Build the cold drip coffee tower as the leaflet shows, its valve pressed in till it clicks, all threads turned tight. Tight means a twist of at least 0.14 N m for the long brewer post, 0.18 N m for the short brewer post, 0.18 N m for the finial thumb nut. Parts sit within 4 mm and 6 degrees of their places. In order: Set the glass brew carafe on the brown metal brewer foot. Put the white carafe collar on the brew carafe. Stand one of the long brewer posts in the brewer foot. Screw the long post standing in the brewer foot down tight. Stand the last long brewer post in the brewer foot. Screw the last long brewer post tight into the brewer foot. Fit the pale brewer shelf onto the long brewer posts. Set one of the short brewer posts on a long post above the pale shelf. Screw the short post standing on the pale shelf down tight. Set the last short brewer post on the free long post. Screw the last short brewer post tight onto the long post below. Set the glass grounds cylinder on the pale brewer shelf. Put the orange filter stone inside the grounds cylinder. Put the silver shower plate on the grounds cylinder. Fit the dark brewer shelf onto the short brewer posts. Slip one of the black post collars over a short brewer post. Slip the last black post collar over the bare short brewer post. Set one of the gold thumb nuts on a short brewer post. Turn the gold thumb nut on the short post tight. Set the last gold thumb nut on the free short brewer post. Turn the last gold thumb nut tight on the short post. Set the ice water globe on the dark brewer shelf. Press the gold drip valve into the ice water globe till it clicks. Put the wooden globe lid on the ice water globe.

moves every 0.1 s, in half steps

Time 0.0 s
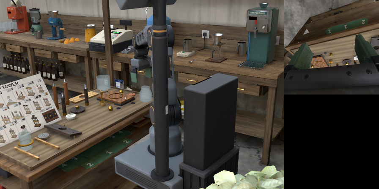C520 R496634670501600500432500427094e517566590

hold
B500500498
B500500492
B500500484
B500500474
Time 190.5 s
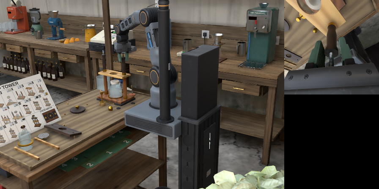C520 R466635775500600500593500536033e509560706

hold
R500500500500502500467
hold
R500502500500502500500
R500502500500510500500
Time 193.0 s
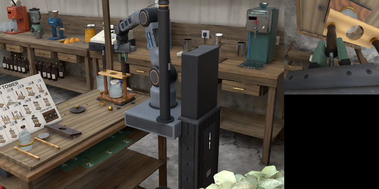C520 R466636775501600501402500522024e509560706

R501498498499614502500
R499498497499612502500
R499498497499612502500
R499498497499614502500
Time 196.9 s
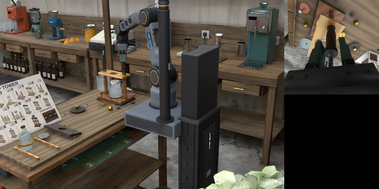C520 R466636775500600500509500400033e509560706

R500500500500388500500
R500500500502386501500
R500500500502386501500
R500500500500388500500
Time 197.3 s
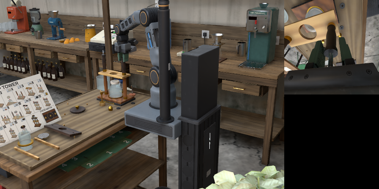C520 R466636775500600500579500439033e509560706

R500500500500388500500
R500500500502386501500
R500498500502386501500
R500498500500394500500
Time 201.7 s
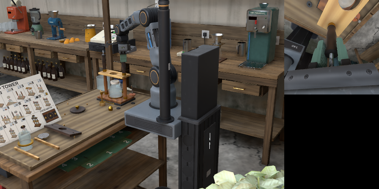C520 R467636775500600500500500600023e509560707

R498498499499612502500
R498498499499614502500
R498498499499606502500
R498498499499566502500
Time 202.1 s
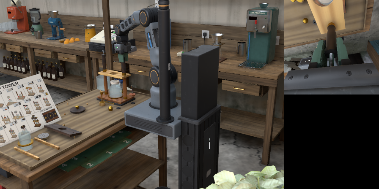C520 R466636775500600500570499572023e509560707

R500498500499526502500
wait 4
R498496499
hold
hold
R500496500499498502510
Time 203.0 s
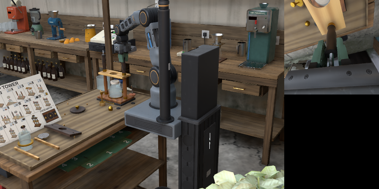C520 R466636775500600500573499568023e509560707

R500496500499496502500
R500496500499488502500
R500496500499474502500
R500498500500442500500
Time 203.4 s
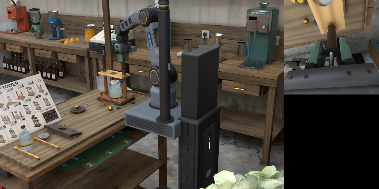C520 R466636775500600500566500575033e509560707

R500500500500410500500
R500500500500394500500
R501502498500390500500
R500502500502388501500
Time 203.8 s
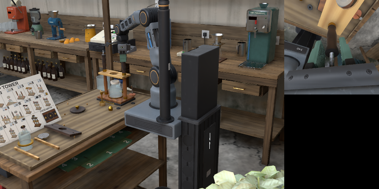C520 R466636775500600500490500600033e509560707

R500500500502390501500
R500498500500390500500
R500500500500390500500
R500500500500390500500
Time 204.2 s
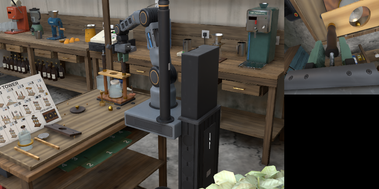C520 R466636775499600500421500562033e509560706

R500500500502390501500
R500500500502390501500
R500500500501398498500
R500500500501434498500
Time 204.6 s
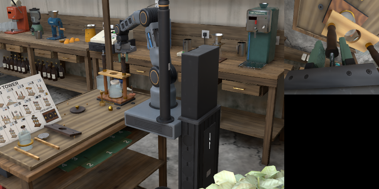C520 R466636775500600500400500491033e509560706

R500500500
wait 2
R500500500500500500500
R500500500500500500466
hold
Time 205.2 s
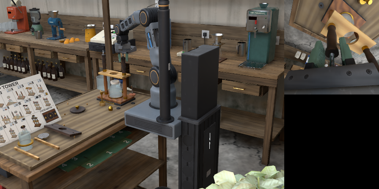C520 R466636775500600500401500487033e509560706

R500500500500502500500
R500500500500512500500
R500500500500526500500
R500500500500554500500
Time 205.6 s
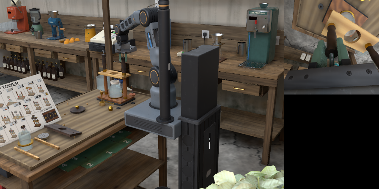C520 R466636775500600500400500501024e509560706

R500500500499582502500
R500500500499594502500
R500500500499598502500
R500500500499598502500
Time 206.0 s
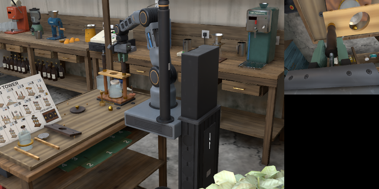C520 R466636775500600501418500557024e509560706

R502500501499598502500
R502500501499598502500
R503500499499598502500
R503500499499598502500
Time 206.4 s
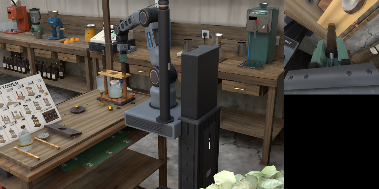C520 R466636775500600501483499599024e509560706

R503500499499600502500
R501500498499602502500
R501500498500594500500
R500500500498560499500
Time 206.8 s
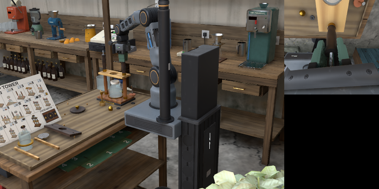C520 R466636775500600501547500588025e509560706

R500500500498526499500
hold
R500500500500502500500
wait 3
R500502500
hold
hold
R500502500500516500500
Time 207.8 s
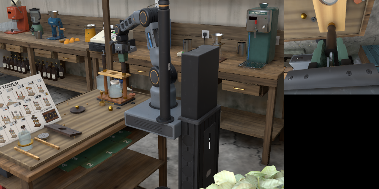C520 R466636775500600500552500586024e509560707

R500502500500528500500
R500502500500524500500
hold
hold
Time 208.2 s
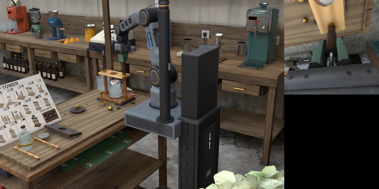C520 R466636775500600500563500578024e509560707

R500502500500516500500
R500502500499528502500
R500502500499524502500
hold
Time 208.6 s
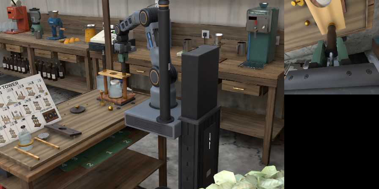C520 R466636775499600501571500571024e509560706

hold
R500502500498504499540
R500502500498504499540
R500502500500504500540
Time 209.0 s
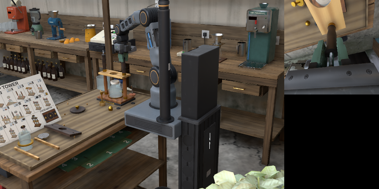C520 R466636775500600500572500569028e509560706

R500500500500502500540
R500498500500500500539
hold
hold
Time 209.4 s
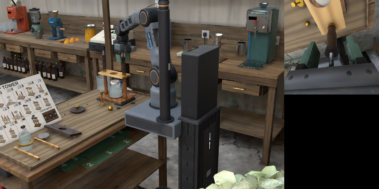C520 R466636775500600500573500569064e509560706

hold
hold
hold
hold
R500494500
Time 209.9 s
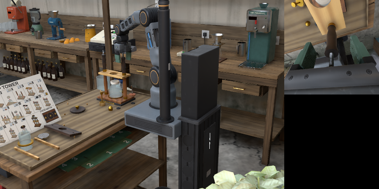C520 R466636775500600500573500569076e509560706

R500484500
R500468500
R501454498
R505440493
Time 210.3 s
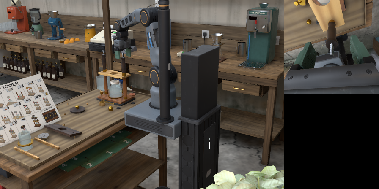C520 R467628774500600500573500569076e510559705

R505434483
R502450449501494503500
R492478416505486504500
R468506402508478508500
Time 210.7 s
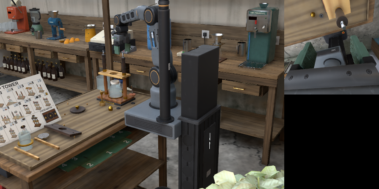C520 R466620762497600503568500573076e516557695

R443526404507474509500
R428538409506470511500
R424540412508468512500
R423540411509466515500
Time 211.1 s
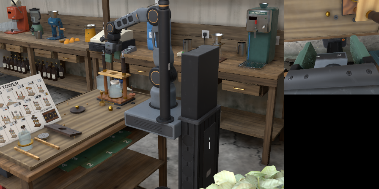C520 R451628743488599508550499587076e519556688

R422542413507464518500
R420542412507460520500
R420540412505458519500
R421540410503458519500
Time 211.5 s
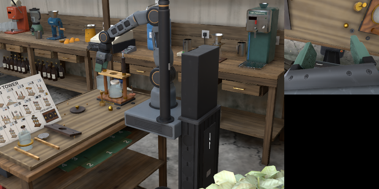C520 R434636724473596507523500597076e518556687

R421542410503458519500
R421542410502458520500
R421542410500458520500
R422540408497458516500
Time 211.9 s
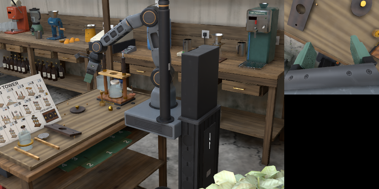C520 R418645705460592498493499600076e510557688

R422540408496460514500
R422542408496462514500
R422542408497464512500
R423542409497466507500
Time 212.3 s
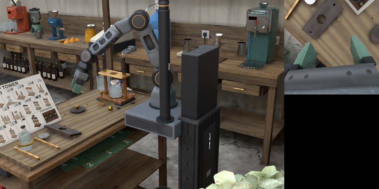C520 R401653686455588484466499594076e495561687

R425542410498468504500
R425542410499472502500
R423544409500476500500
R425544410500484500500
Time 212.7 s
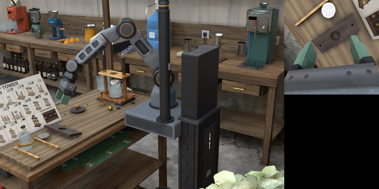C520 R386662667459588476449499586076e478570683

R425544410499492502500
R424542412
R424544412
R424544412
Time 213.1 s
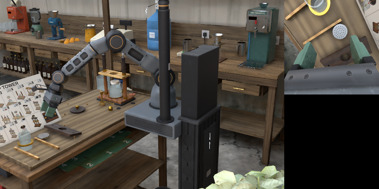C520 R370671649459588475447499585076e464583675

R426542412
R431540421
R440536431
R457526452
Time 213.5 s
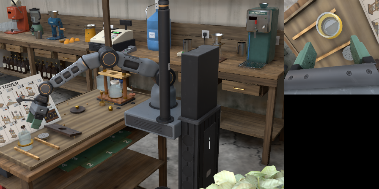C520 R356678633459588475447499585076e454602666

R475514472
R488506488
R495502496498500499500
R500502500
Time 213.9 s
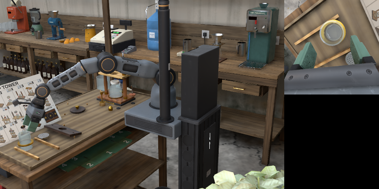C520 R354680630459588475447500585076e452609664

hold
R499502502
R493514497
R485530494
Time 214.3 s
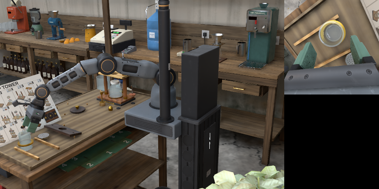C520 R354681630459588475447500585076e451610664

R481544490
R479550489
R482540490
R488524493
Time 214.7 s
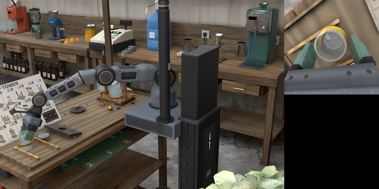C520 R349690628459588475447500585076e448624663

R494510498
hold
hold
hold
R500498500500500500493
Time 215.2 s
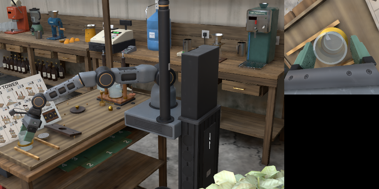C520 R349691628459588475447500585076e448627663

hold
hold
hold
R500500500500500500493
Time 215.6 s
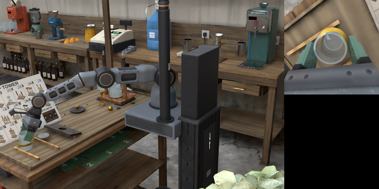C520 R349691628459588475447500585065e448627662

hold
R500500500500500500493
hold
R502500501500500500493
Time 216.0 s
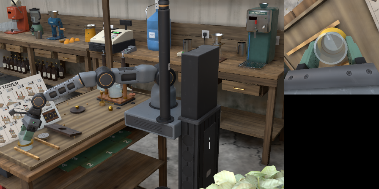C520 R349691628459588475447500585057e448627662

hold
hold
hold
R500496500
R500488500
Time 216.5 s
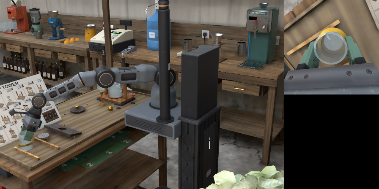C520 R349691628459588475447500585057e448627662

R505476515
R514464539
R524452567
R534444588
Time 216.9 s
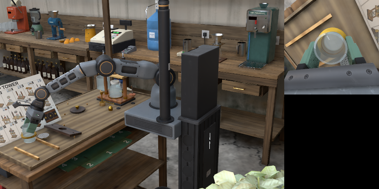C520 R352683637459588475447500585057e450613666

R539440603
R540440606
R540440606
R540440606
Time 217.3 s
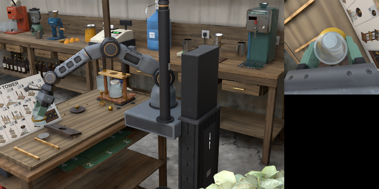C520 R361670659459588475447500585057e457593677

R540440606500498500500
R540440606
R540440606
R540440606
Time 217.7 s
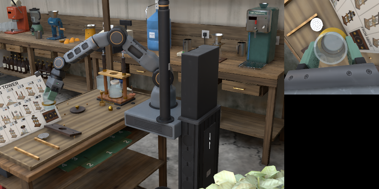C520 R370658682459587474446500584057e466580687

R540440606
R540442606
R540440606501498498500
R538440605
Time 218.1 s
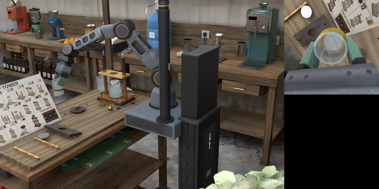C520 R379645704460588474446500584057e475573696

R537440607
R539440608
R540440606
R541442604500498500500
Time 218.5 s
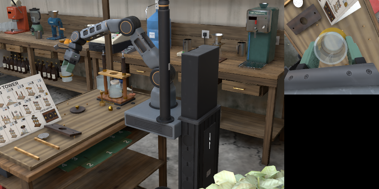C520 R388633726460588474446500584057e481570703

R544448606
R553454607
R562466604
R570480601502498501500
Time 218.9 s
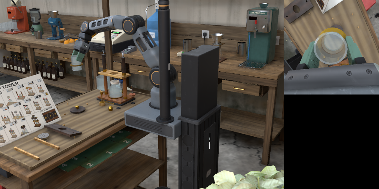C520 R400624748460588473445500583057e486570710

R579496596
R586510590
R591524584
R594534576
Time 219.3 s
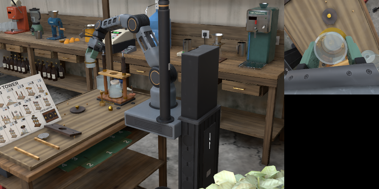C520 R418627767460588474444499583057e493570717

R596542571
R598544567
R596544566
R592542565
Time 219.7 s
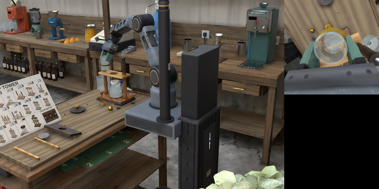C520 R439636781460588473444500583057e499570723

R577536554
R554526536
R531514520
hold
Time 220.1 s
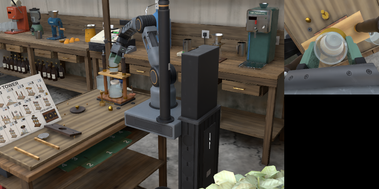C520 R449641788460588473444500583057e503572728

hold
hold
hold
R500502500
R501506498
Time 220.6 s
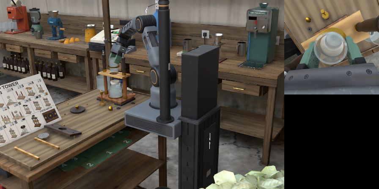C520 R449641788460588474444500583057e503572728

R501510498
R500512500499500502500
R500512500
R502512501
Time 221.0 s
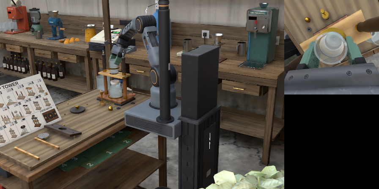C520 R449644788459587473444500583057e503573729

R500512500
R500512500
hold
hold
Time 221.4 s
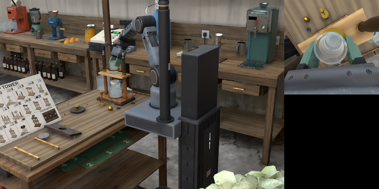C520 R449646788459587473444500583057e503573729

hold
hold
R500508500
R500518500
R500526500
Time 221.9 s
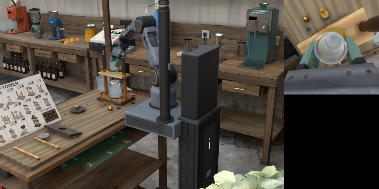C520 R449648788459587473444500583057e502574730

R500526500
R501520498
R500512500
R500506500
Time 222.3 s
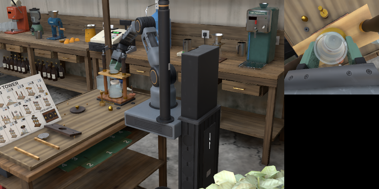C520 R449652788459587473444500583057e502575731

hold
hold
R500502500500498500513
hold
R500502500500500500500
